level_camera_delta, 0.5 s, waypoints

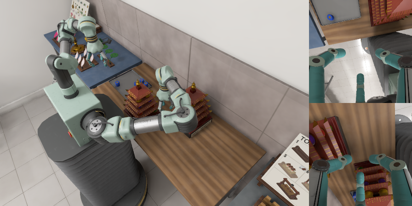R 12 870 768, 0 100 -1, -99 0 10, 41, tips 0 -29 146, 25 14 147, -25 14 147. L -376 718 1019, 2 100 0, 84 -2 -54, 70, tips 0 43 147, 37 -22 147, -37 -22 146. Base. Camera 1118, -4 73 68, 100 6 0

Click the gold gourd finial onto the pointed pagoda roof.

R501501500500500500499t500500500i500500500m500500500 L493501503500500501501t500500500i500500500m500500500 B500500500
